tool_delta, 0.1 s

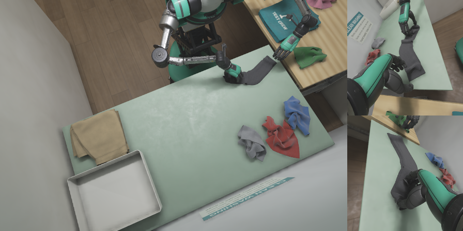R 343 1190 623, 2 100 0, 99 -2 -16, 59, tips 15 12 125, 21 85 125, 4 88 125, -12 85 122, -28 86 109. L 626 1127 740, -2 100 -1, 70 2 72, 55, tips 15 -12 125, 21 -82 126, 4 -81 125, -12 -82 122, -28 -84 109. Base. Camera 1206, -2 96 29, 100 2 0

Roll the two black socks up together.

R500501502500500500495t500501499i500497500m500498500r500498500l500498500 L500500500500500500501t500500500i500500500m500500500r500500500l500500500 B500500500
